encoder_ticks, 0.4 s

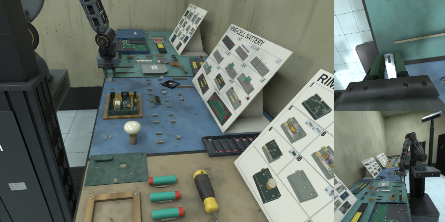R joints 59 27 135 50 17 -107, 270 -269 816, 26 1 -97, 0 -100 -1, 28. Torso joints 479. Base. Camera -770 -372 1225, 85 -15 -51, -15 -99 4
2719,2353,3580,2614,2240,835,28,479,0,0,2048

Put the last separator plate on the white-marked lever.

2718,2359,3580,2633,2233,815,23,479,0,0,2048
